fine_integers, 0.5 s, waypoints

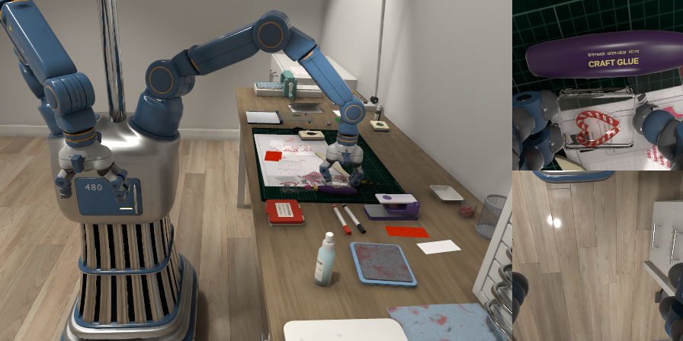R 444 47 895, -4 8 -100, 11 99 7, 102, tips 0 -63 117, 15 61 118, -15 61 118. L 160 693 786, 0 0 -100, -18 -98 0, 51, tips 0 37 115, 15 -36 117, -15 -37 117. Camera 1245 309 1345, -89 10 -44, 8 99 5
44359,4673,89490,-1628,-30907,-1168,10197,0,-6330,11665,1531,6128,11806,-1531,6128,11806,16028,69273,78588,31279,-2791,-11,5077,0,3684,11545,1521,-3638,11717,-1520,-3666,11680

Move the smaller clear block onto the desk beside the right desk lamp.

43535,11671,88278,-5732,-28951,-4216,6412,0,-4298,11599,1531,4101,11735,-1531,4101,11735,19742,67026,83966,31298,-2938,-10,3607,0,3020,11412,1521,-3024,11606,-1519,-3166,11579
